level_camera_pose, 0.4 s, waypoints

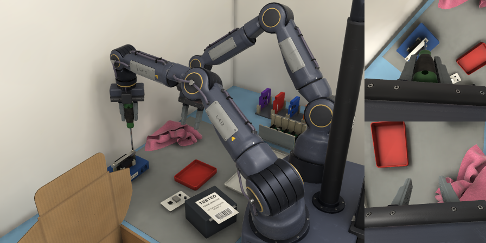R -9 805 1319, -21 94 -27, -79 0 61, 50. L -217 717 1236, -4 100 3, 100 4 4, 32. Base. Camera 939, -2 52 86, 100 5 0
R498701580479594473421500561050 L446679559496600503600504504032 B500500500

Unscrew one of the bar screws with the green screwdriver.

L445678558496600503600504502000 B500499500
